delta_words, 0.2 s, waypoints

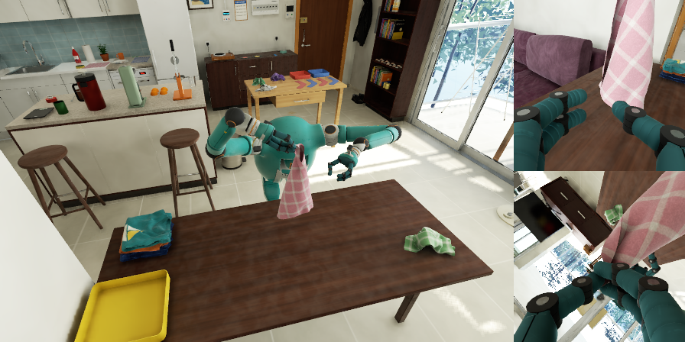R 108 487 838, 87 47 -13, -32 75 59, 0, tips 0 -3 144, 12 2 146, -12 8 146. L 312 692 931, -67 22 -71, -73 0 68, 26, tips 0 22 145, 12 -21 147, -12 -21 147. Base. Camera 959, -3 58 82, 100 5 0

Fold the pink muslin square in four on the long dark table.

R right 0t500509496i500494497m500492497 L away 1 tipaway 0t500500501i500499500m500500501 B500500500
